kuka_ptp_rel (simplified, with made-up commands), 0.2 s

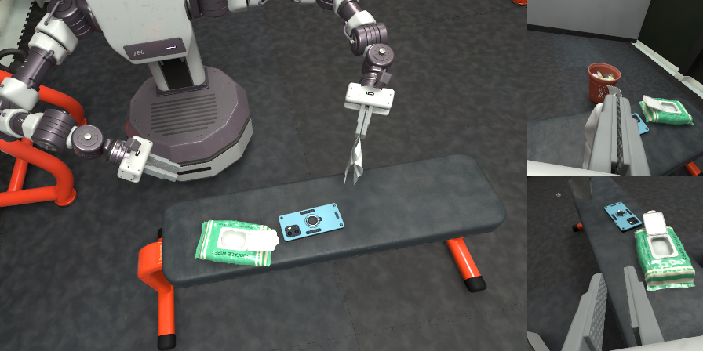R joints 75 35 -70 103 -43 0 71, 572 45 549, 26 83 -49, 96 -23 12, 22. L joints 93 87 -101 85 -6 29 84, 612 503 626, 87 -45 -21, -46 -89 0, 2. Torso joints 221. Camera 1094 235 1301, -53 3 -85, 16 98 -7

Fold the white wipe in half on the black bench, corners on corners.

R: PTP_REL {A1 -2.48, A2 -2.59, A3 1.32, A4 -4.94, A5 3.35, A6 7.45, A7 -3.21}
R: GRIP(23.3)
L: PTP_REL {A1 -0.61, A2 -1.06, A3 1.05, A4 1.71, A5 -1.24, A6 4.66, A7 -1.65}
L: GRIP(1.0)
